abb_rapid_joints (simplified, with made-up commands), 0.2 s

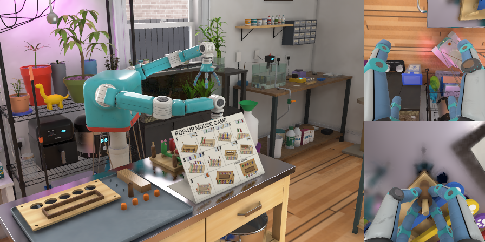R joints 76 35 -62 54 -103 89 -14, 612 -232 986, 5 -1 -100, -68 -73 -3, 15, tips 0 -15 123, 17 0 123, 0 13 123, -12 0 122. L joints 107 29 -70 53 -78 106 -42, 542 94 1226, 0 0 -100, 0 -100 0, 126, tips 0 73 123, 73 0 123, 0 -73 123, -73 0 123. Torso joints 508. Base. Camera 601 -1956 1625, -10 95 -29, 100 10 -2
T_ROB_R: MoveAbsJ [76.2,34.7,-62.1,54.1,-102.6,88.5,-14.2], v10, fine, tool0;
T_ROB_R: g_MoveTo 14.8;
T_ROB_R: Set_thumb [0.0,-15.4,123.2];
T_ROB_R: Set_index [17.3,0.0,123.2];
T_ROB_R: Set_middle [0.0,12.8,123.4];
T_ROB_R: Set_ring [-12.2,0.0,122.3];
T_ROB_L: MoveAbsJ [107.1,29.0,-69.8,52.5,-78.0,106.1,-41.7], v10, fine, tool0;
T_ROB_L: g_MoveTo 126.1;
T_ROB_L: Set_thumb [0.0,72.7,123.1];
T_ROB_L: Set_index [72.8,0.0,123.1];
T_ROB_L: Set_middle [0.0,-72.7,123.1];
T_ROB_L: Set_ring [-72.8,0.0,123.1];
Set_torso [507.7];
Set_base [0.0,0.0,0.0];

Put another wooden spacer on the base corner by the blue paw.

T_ROB_R: MoveAbsJ [76.3,34.4,-62.1,53.5,-102.5,88.5,-14.6], v20, fine, tool0;
T_ROB_R: g_MoveTo 1.1;
T_ROB_R: Set_thumb [0.0,-13.4,122.2];
T_ROB_R: Set_index [13.8,-1.0,121.7];
T_ROB_R: Set_middle [1.0,10.9,122.5];
T_ROB_R: Set_ring [-11.2,-1.0,121.8];
Set_base [0.1,0.0,0.0];
